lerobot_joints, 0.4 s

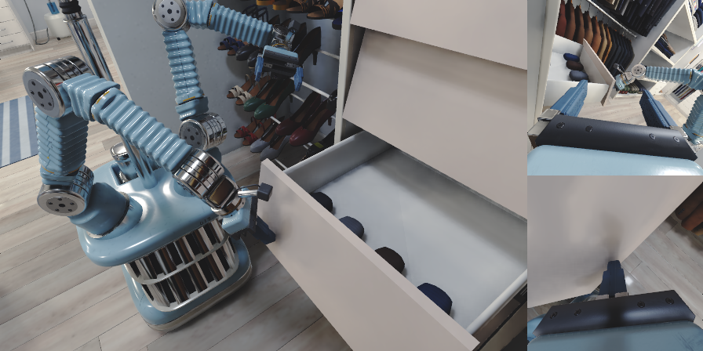R joints -64 41 -36 97 30 34 138, 504 151 18, 28 41 -87, 81 -58 0, 0. L joints 30 -33 -33 126 56 87 86, 258 371 234, 80 -59 -9, -53 -78 33, 94. Torso joints 187. Camera 889 -46 575, -66 36 -66, 54 84 -9
{"right_j1.pos": -64.3, "right_j2.pos": 41.3, "right_j3.pos": -36.4, "right_j4.pos": 97.4, "right_j5.pos": 30.5, "right_j6.pos": 34.1, "right_j7.pos": 137.9, "right_grip.pos": 0, "left_j1.pos": 30.1, "left_j2.pos": -32.7, "left_j3.pos": -33.2, "left_j4.pos": 126.1, "left_j5.pos": 56.1, "left_j6.pos": 87.4, "left_j7.pos": 85.6, "left_grip.pos": 100, "t1.pos": 186.9}

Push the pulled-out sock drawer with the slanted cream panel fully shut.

{"right_j1.pos": -64.7, "right_j2.pos": 42.3, "right_j3.pos": -36.4, "right_j4.pos": 96.1, "right_j5.pos": 30.6, "right_j6.pos": 34.6, "right_j7.pos": 138.8, "right_grip.pos": 0, "left_j1.pos": 30.0, "left_j2.pos": -32.6, "left_j3.pos": -33.3, "left_j4.pos": 126.1, "left_j5.pos": 56.1, "left_j6.pos": 87.5, "left_j7.pos": 85.6, "left_grip.pos": 100, "t1.pos": 186.8}
